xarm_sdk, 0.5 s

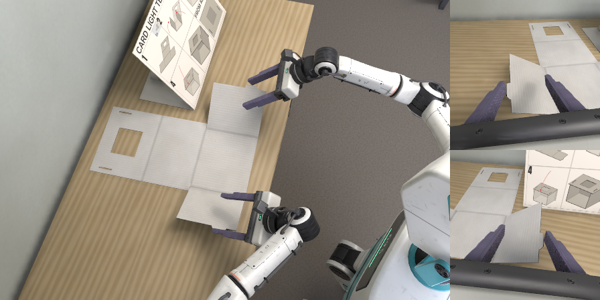R 650 -258 114, 64 40 -66, 43 -90 -13, 85. L 499 91 110, 76 21 -62, 37 -92 13, 85. Base. Camera 277 310 1223, 27 -31 -91, -81 -59 -4
right.set_servo_cartesian([649.8, -258.2, 114.2, -168.8, -47.9, 17.1])
right.set_gripper_position(564)
left.set_servo_cartesian([499.2, 91.2, 110.3, 168.1, -50.7, 30.9])
left.set_gripper_position(563)
base.move(0.0, 0.0, 0.0)

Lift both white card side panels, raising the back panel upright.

right.set_servo_cartesian([669.4, -290.6, 66.1, -157.4, -37.8, 9.1])
right.set_gripper_position(558)
left.set_servo_cartesian([483.9, 124.4, 64.4, 153.4, -49.2, 41.8])
left.set_gripper_position(556)
base.move(-0.1, 0.0, 0.0)
